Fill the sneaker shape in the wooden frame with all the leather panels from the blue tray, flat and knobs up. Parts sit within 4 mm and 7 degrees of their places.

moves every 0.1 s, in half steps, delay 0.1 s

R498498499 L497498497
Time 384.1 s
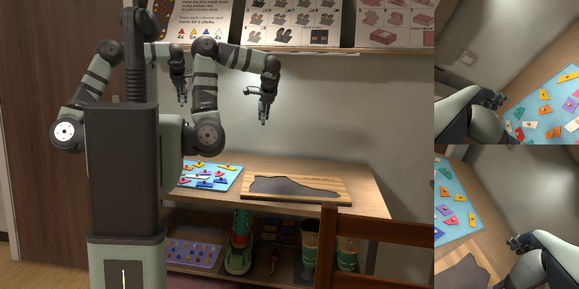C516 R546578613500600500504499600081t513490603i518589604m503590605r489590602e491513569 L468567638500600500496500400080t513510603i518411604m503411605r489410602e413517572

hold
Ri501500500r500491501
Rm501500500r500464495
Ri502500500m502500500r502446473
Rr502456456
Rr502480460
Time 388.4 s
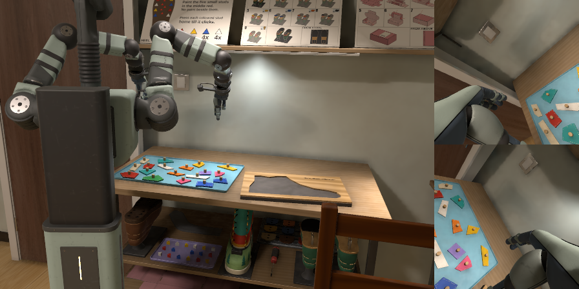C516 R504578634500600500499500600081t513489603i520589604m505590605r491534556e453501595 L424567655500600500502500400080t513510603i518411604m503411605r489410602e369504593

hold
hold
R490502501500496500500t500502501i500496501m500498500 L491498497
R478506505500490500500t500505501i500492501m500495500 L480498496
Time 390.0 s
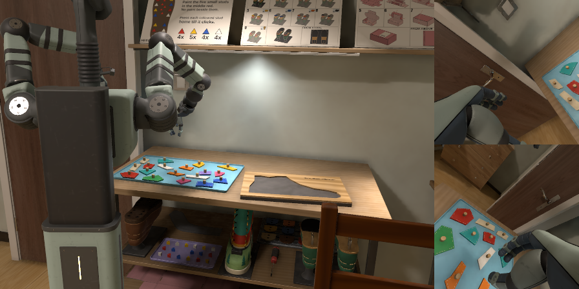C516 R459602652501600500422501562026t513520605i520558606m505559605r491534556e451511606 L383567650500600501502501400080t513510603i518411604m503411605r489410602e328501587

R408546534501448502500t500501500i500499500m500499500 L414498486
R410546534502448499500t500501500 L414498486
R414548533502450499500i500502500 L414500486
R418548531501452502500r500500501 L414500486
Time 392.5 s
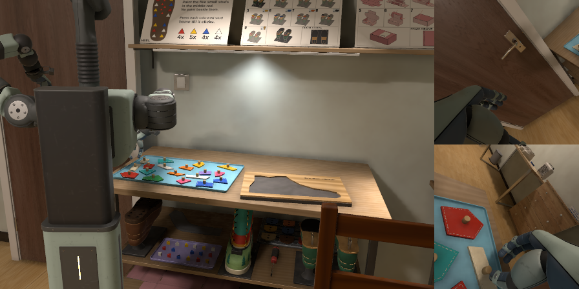C516 R409635672500600500405500470022t513522604i520557605m505557605r491534556e450562627 L327566643500600500502500400080t513510603i518411604m503411605r489410602e290521564

hold
R501510498
R502522499
R502532501
R504538499
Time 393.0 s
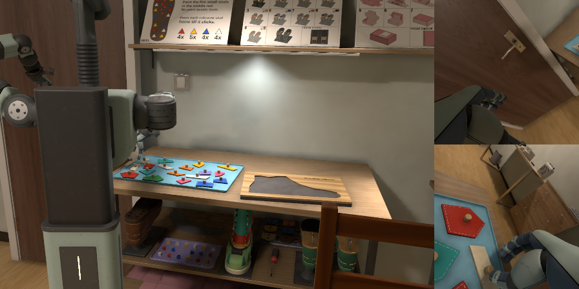C516 R409637672500600500405500469022t513522604i520557605m505557605r491534556e450565626 L327566643500600500502500400080t513510603i518411604m503411605r489410602e290521564

R503532497
R501522496
hold
hold
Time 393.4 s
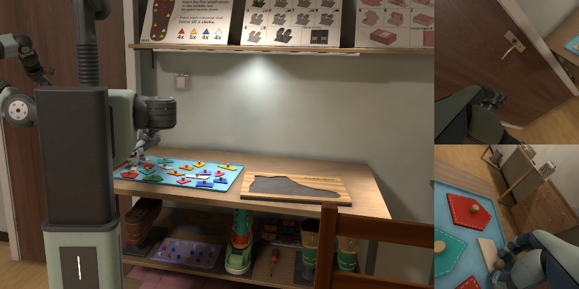C516 R409644673500600500405500470022t513522604i520557605m505557605r491534556e451572626 L327566644500600500502500400080t513510603i518411604m503411605r489410602e290521564

Rt500502500i500499500m500498500
Rt500505500i500496500m500495500
Rm500495500
Rt500504500i500496500m500495500
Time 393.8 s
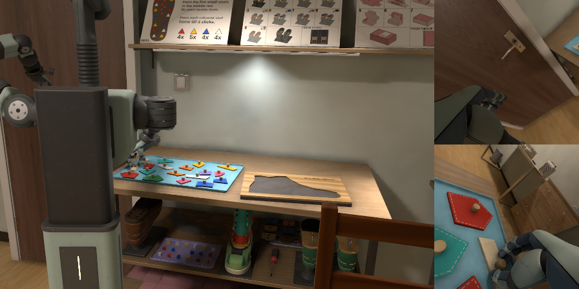C516 R409645673500600500405500470018t513524604i520555605m505555605r491534556e451573626 L327566643500600500502500400080t513510603i518411604m503411605r489410602e290521564

Rt500504500i500495500m500495500
Rt500504500m500495500
Rt500504500i500495500m500495500
Rt500499500m500499500
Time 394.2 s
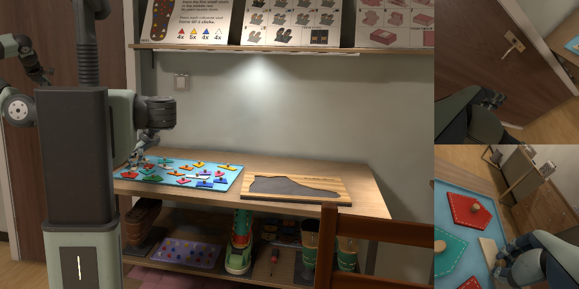C516 R409645673500600500405500470008t513529605i520550605m505549606r491534556e451573626 L327566643500600500502500400080t513510603i518411604m503411605r489410602e290521564

Rt500502499i500499499m500499499r500500499
R503494497t500503499r500500498
R503484497
R503474495
R500470494
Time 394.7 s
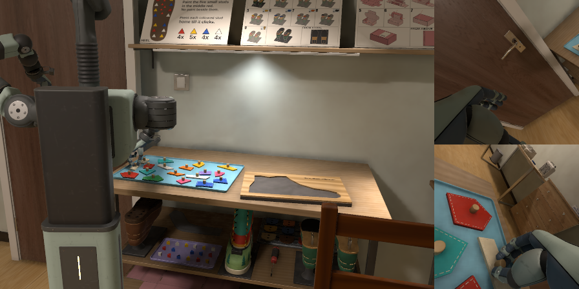C516 R409644673500600500405500470008t513528605i520549605m505548605r491534555e451571626 L327566643500600500502500400080t513510603i518411604m503411605r489410602e290521564

R501478496
hold
hold
R503498495
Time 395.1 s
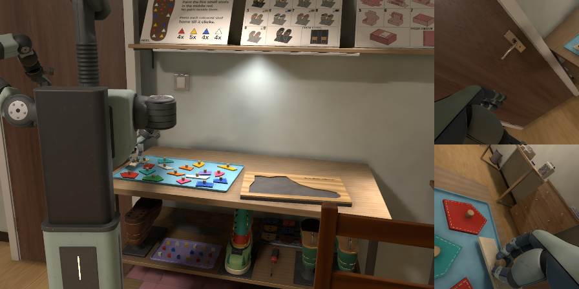C516 R409639673500600500405500470008t513529605i520550605m505548605r491534554e451568626 L327566643500600500502500400080t513510603i518411604m503411605r489410602e290521564

hold
hold
R501490496
R503482495
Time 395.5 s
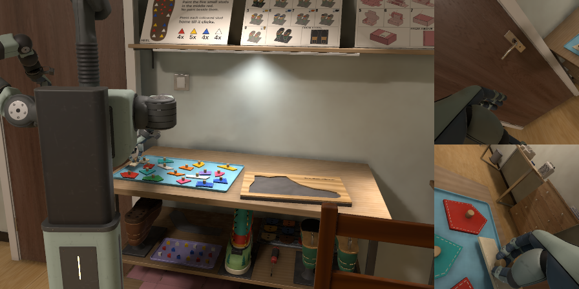C516 R409639673500600500405500470008t513529605i520550605m505548605r491534554e451567626 L327566643500600500502500400080t513510603i518411604m503411605r489410602e290521564

R505470494500502500500
R507462489500506500500
R518468484501518502500
R533478477498532501500
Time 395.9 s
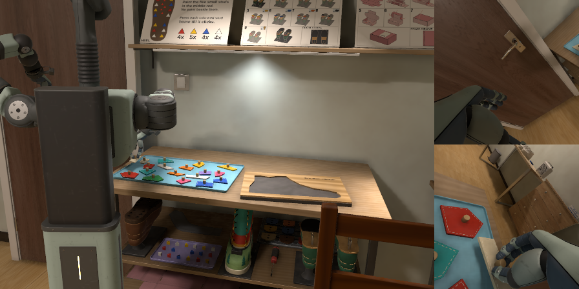C516 R410634673500600500404500472007t513529605i520550605m505548605r491534554e450560626 L327566644500600500502500400080t513510603i518411604m503411605r489410602e290521564

R548486473500546500500e478408482
R558494470500554500500
R567500465500562500500
R570500462500566500500e501438477
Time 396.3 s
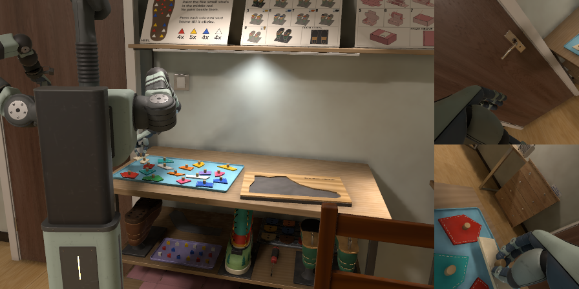C516 R418631668500600500400500503007t513529605i520550605m505548605r491534554e444540623 L327566643500600500502500400080t513510603i518411604m503411605r489410602e290521564

R569498460499568498500e516440476
R569500460499568498500
R569500460500568500500
R570500462498568501500 L501498498
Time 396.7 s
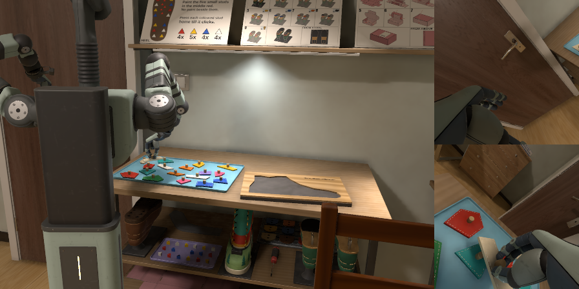C516 R432631661500600501411499546007t513529605i520550605m505548605r491534554e446527617 L327566643500600500502500400080t513510603i518411604m503411605r489410602e290521565

R570500462498568501500
R570500462500568500500
R570500462500568500500
R572498461499568498500
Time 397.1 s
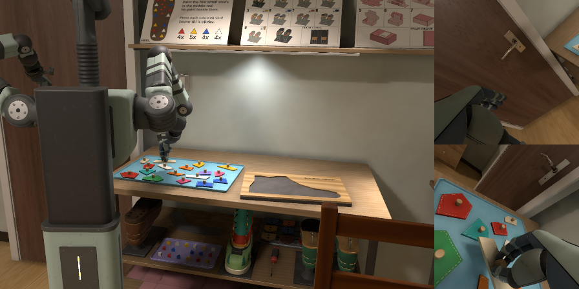C516 R447631653499600501446499584007t513529605i520550605m505548605r491534554e448521614 L327566643500600500502500400080t513510603i518411604m503411605r489410602e290521564

R572498461499568498500
R572500461500568500500e491490492
R572500461500568500500e492494494
R572500461498568501500e492494494
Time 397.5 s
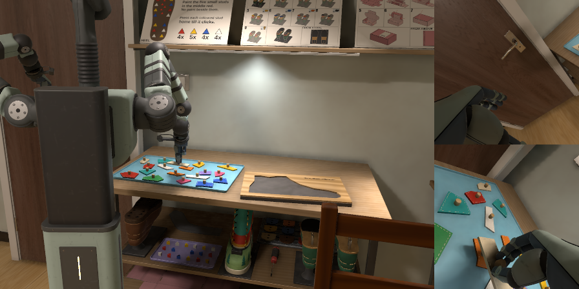C516 R464631644499600501502499600007t513529605i520550605m505548605r491534554e447518612 L327566643500600500502500400080t513510603i518411604m503411605r489410602e290521565

R572498461498568499500e493496496
R572498461499568498500e494502500
R571498459500568500500e487510506
R571500459498570501500e502508506
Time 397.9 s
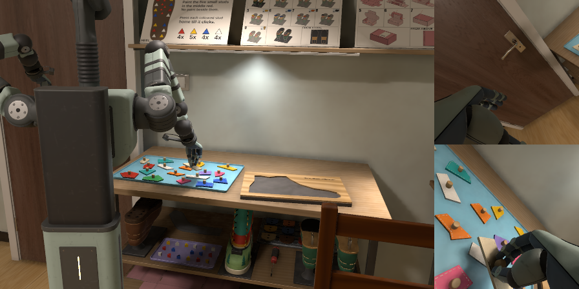C516 R480631636499600501550500586007t513529605i520550605m505548605r491534554e446517611 L327566643500600500502500400080t513510603i518411604m503411605r489410602e290521565

R573500459498570499500e512506507
R571500459499570498500
R571500458500570500500
R571500458500568500500
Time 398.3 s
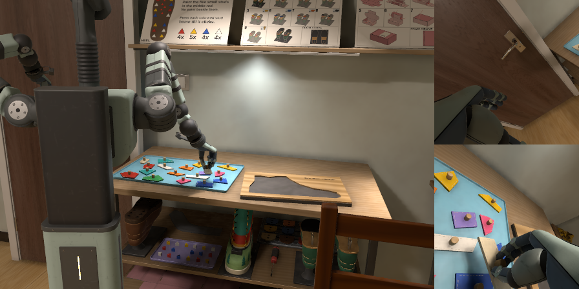C516 R495631627499600501587501550007t513529605i520550605m505548605r491534554e448518612 L327566643500600500502500400080t513510603i518411604m503411605r489410602e290521565

R571500458498568501500
R569500458498568501500
R569500458498568501500
R569500458498568501500
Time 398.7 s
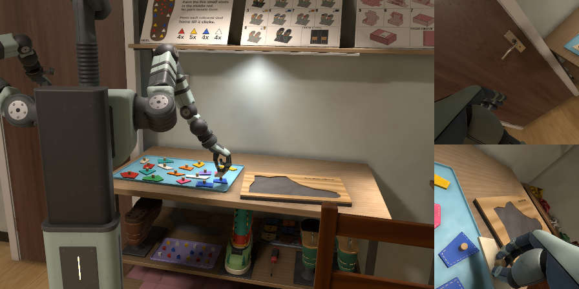C516 R510631618498600501600502500007t513529605i520550605m505548605r491534554e456520614 L327566643500600500502500400080t513510603i518411604m503411605r489410602e290521565

R567500459498568501500
R567498459498568501500
R565498459498568501500
R565500459498568501500
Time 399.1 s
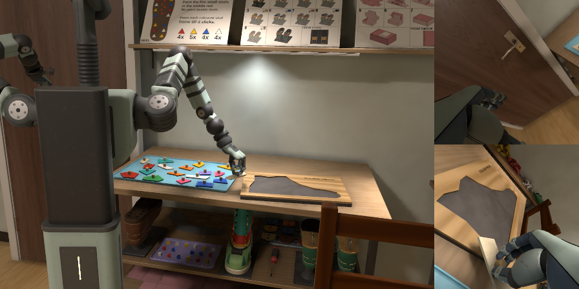C516 R523631610498600501590502456007t513529605i520550605m505548605r491534554e469521613 L327566643500600500502500400080t513510603i518411604m503411605r489410602e290521565

R565502459498566501500
R561502460498564501500
R552508465498556501500
R542518473498544501500
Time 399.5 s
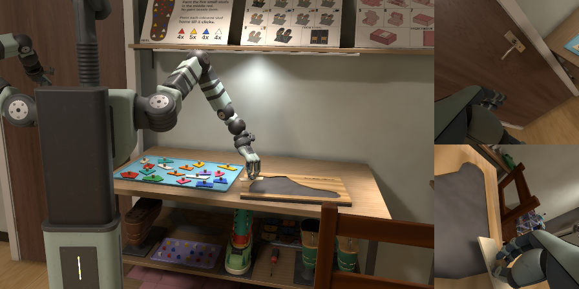C516 R539631600497600501551502414007t513529605i520550605m505548605r491534554e486525610 L327566643500600500502500400080t513510603i518411604m503411605r489410602e290521565

R530524481500530500500
R517528488500518500500
R506522494
R499514498
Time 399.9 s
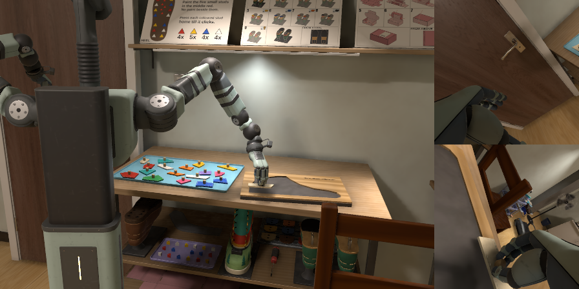C516 R546635596497600501529502404007t513529605i520550605m505548605r491534554e496532608 L327566643500600500502500400080t513510603i518411604m503411605r489410602e290521565

R498506499
hold
hold
hold
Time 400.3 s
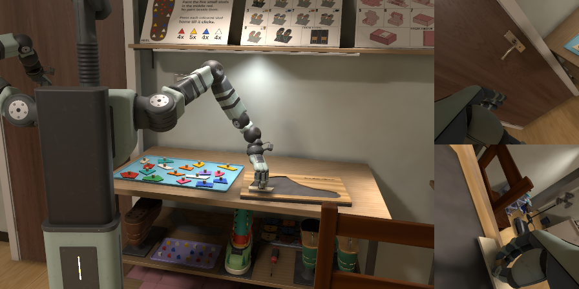C516 R546638596497600501528502404007t513529605i520550605m505548605r491534554e497534608 L327566643500600500502500400080t513510603i518411604m503411605r489410602e290521565

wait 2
R499498502
R497500503
R498500501
hold
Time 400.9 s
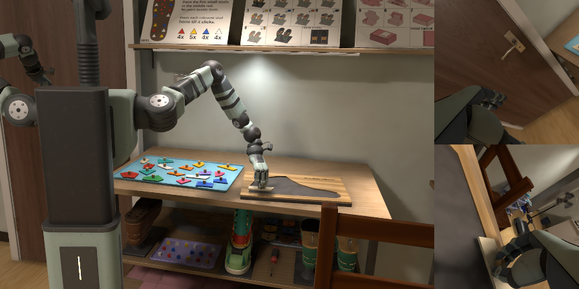C516 R546638596497600501528502404007t513529605i520550605m505548605r491534554e496534609 L327566643500600500502500400080t513510603i518411604m503411605r489410602e290521565

hold
R504500499
R507502502502502499500
R504508501
R502512499
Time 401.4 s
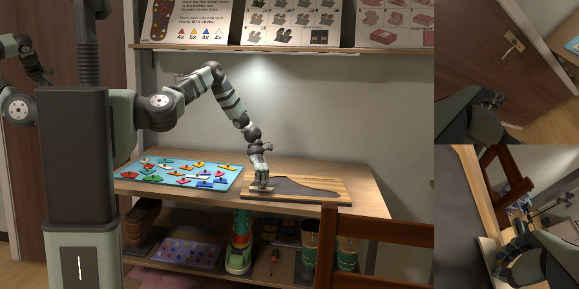C516 R547639597497600501528502404007t513529605i520550605m505548605r491534554e497535609 L327566643500600500502500400080t513510603i518411604m503411605r489410602e290521565

R502512499
R499508498
R497506497
R497504497
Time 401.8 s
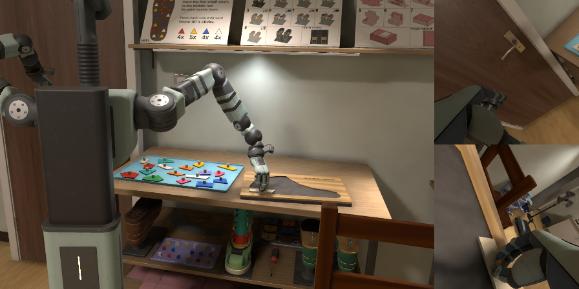C516 R547641597497600501527502404007t513529605i520550605m505548605r491534554e498537609 L327566643500600500502500400080t513510603i518411604m503411605r489410602e290521565

R496502495
R496502495
hold
hold
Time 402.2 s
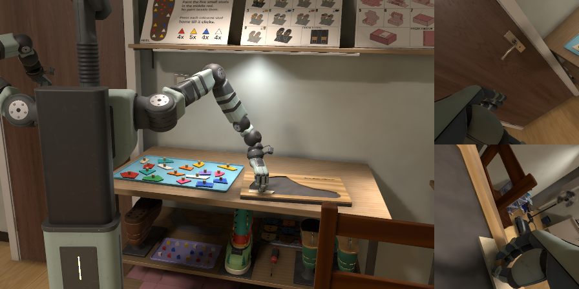C516 R547642596497600502527502404007t513529605i520550605m505548605r491534554e498537609 L327566643500600500502500400080t513510603i518411604m503411605r489410602e290521565

hold
Rt500501500
R499500498t500501500i500499500m500499500
Rt500499500i500501500m500501500
hold
R499492498t500498500i500502500m500502500
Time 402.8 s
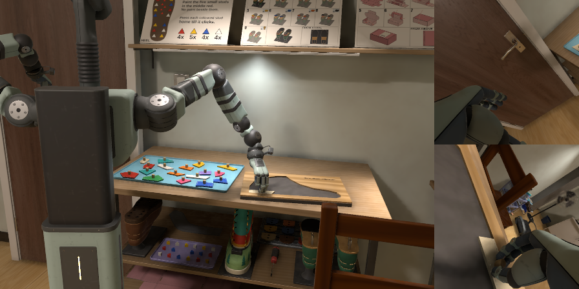C516 R547642596497600501527502404008t513528605i520550605m505548606r491534554e498537609 L327566643500600500502500400080t513510603i518411604m503411605r489410602e290521565

R498484499i500502500m500502500
R494472502499496498500t500495500i500505500m500506500
R490466507500492500500t500495500i500505500m500507500r500500501
R477470520500480500500
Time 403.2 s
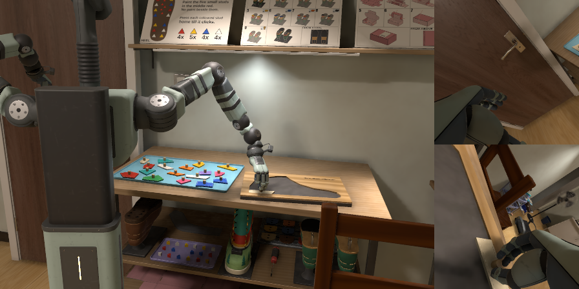C516 R547640597497600502527502404012t513527605i520552605m505550605r491534554e497534609 L327566643500600500502500400080t513510603i518411604m503411605r489410602e290521565

R462480534500468500500
R445490552501454498500
R431496563501444498500
R425498569502438499500e405490531
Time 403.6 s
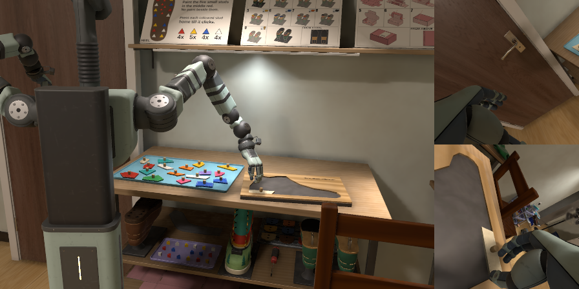C516 R539635605498600501550502413022t513522605i520556605m505557605r491534555e486529612 L327566643500600500502500400080t513510603i518411604m503411605r489410602e290521565

R422500572502434499500e403494525
R420500575500432500500
R421498576500432500500
R421500576502432499500
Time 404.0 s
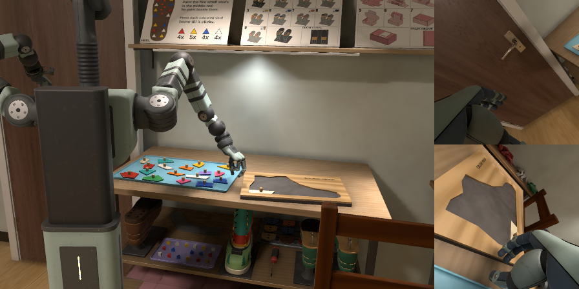C516 R521635621498600501585502447022t513522605i520556605m505557605r491534555e466527617 L327566643500600500502500400080t513510603i518411604m503411605r489410602e290521565

R422500574502432499500
R423500576502434499500
R423500576502434499500
R423500576500432500500e456502493
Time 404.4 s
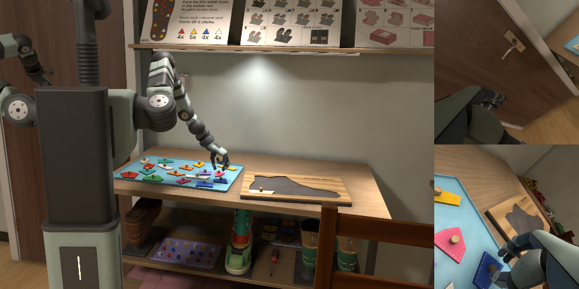C516 R504635638499600500600501496022t513522605i520556605m505557605r491534555e449527618 L327566643500600500502500400080t513510603i518411604m503411605r489410602e290521565

R423500576500432500500e488494493
R423500576501432502500e501494498
R423500576501434502500e504498501
R428502572502436499500e507502504
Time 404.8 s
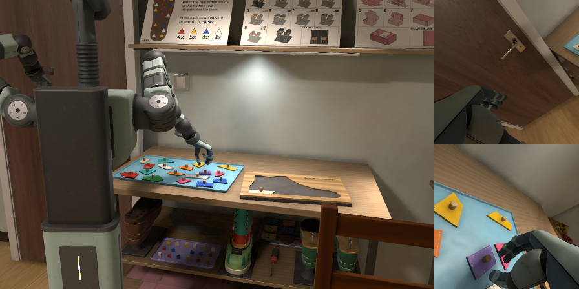C516 R486635656500600500589500546022t513522605i520556605m505557605r491534555e443526616 L327566643500600500502500400080t513510603i518411604m503411605r489410602e290521564

R434502566502442499500
R447508552501452502500
R459512538501464502500
R477510522500480500500
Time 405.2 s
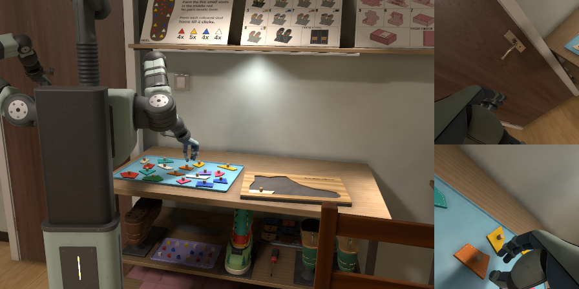C516 R473635669501600500564499577022t513522605i520556605m505557605r491534555e444527617 L327566643500600500502500400080t513510603i518411604m503411605r489410602e290521565

R492508509500492500500
hold
R502500499
hold
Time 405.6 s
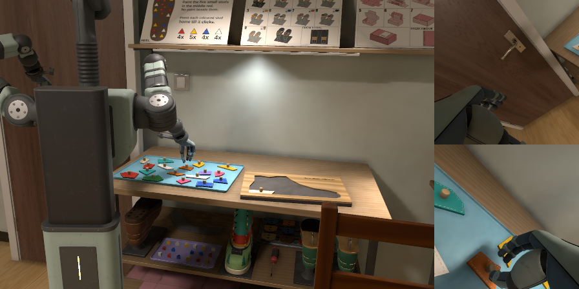C516 R468638673501600500553500585022t513522605i520556605m505557605r491534555e443529618 L327566643500600500502500400080t513510603i518411604m503411605r489410602e290521564

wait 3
R503500497
hold
R503500497
hold
hold
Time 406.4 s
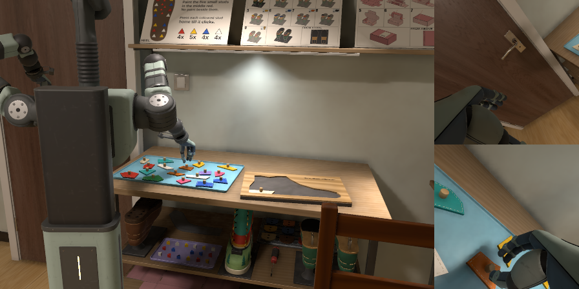C516 R468638673500600500554500584022t513522605i520556605m505557605r491534555e444529618 L327566643500600500502500400080t513510603i518411604m503411605r489410602e290521564

hold
R501506496
R501516496
R501524496500498500500
R501526496
R503522497
